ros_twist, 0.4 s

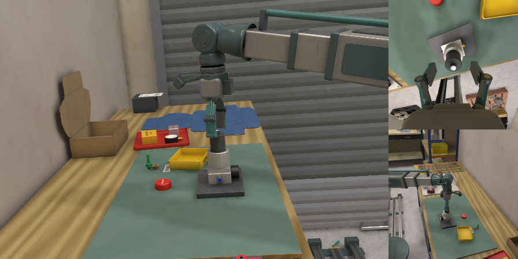R 579 -290 161, 0 0 -100, -29 -96 0, 74. Camera 557 742 447, 7 -96 -26, -100 -5 -8

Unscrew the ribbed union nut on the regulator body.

twist: {linear: {x: 0.000, y: 0.000, z: -0.116}, angular: {x: 0.00, y: 0.00, z: 0.00}}
gripper: {position: 0.074}
